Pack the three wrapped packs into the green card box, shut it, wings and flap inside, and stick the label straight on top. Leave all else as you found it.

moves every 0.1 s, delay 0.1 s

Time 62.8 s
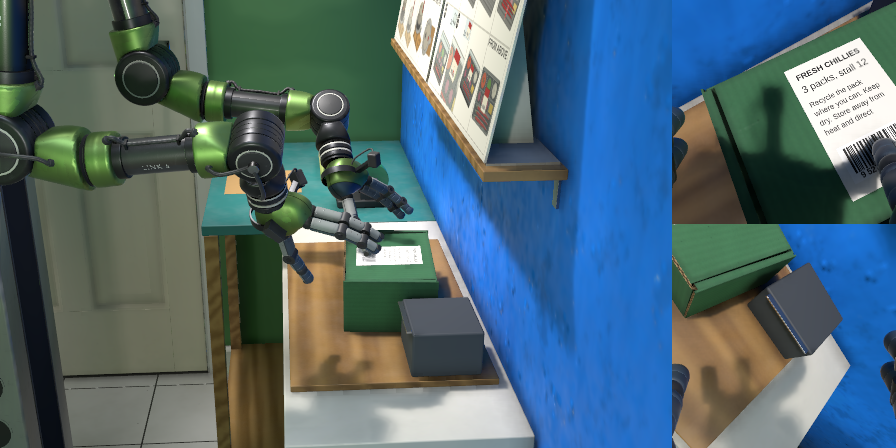C522 R503630541570569516568441457126t500425645i512574647m488574647e390581531 L524645606560577479450516415126t500572646i512426647m488426646e415581639

L493488483
L491477501t500503499
L487467523t500501500
L481468543500499498500t500499500
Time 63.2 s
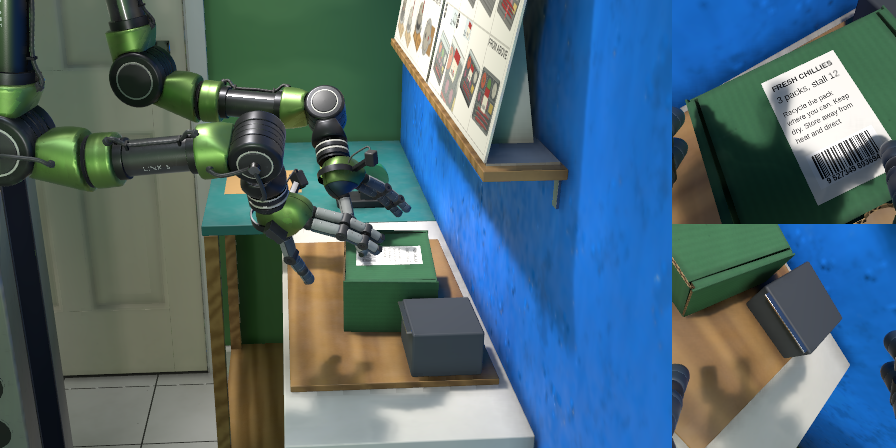C522 R504630541570569516568441457126t500425645i512574647m488574647e390581531 L522641602560577481451518415126t500576645i512426647m488426646e413582638

L475477555498498496500
L472486561497497495500
L471491563497497494500
L471492563498497495500
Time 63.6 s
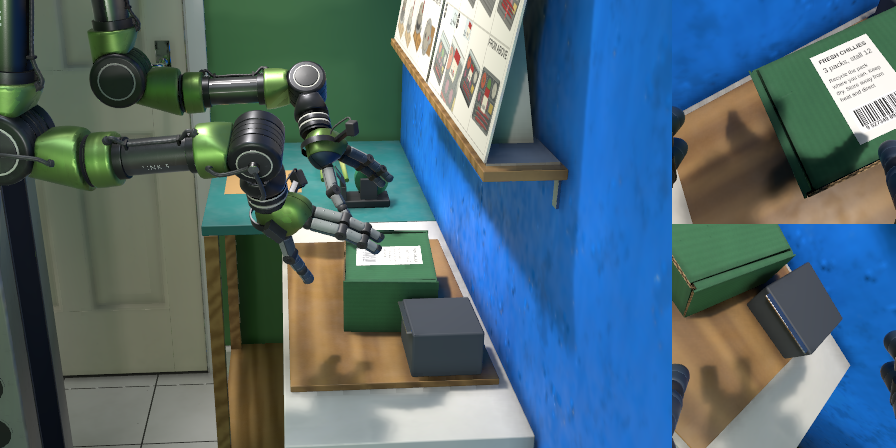C522 R503630541570569516568441457126t500425645i512574647m488574647e390581531 L514633620564574481453518413126t500575645i512426647m488426646e402582640

L470492563498497495500
L475493552498497495500
L484496532
hold
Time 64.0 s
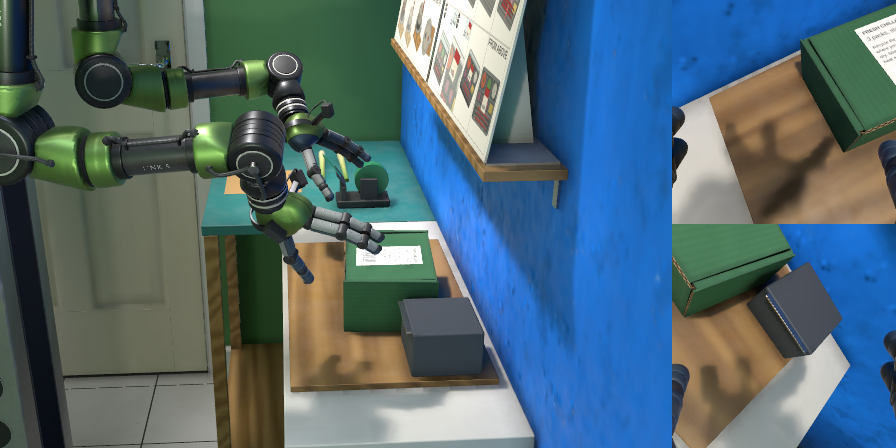C522 R504630541570569516568441457126t500425645i512574647m488574647e390581531 L505630640569570480457518412126t500575645i512426647m488426646e394582638

hold
hold
hold
hold
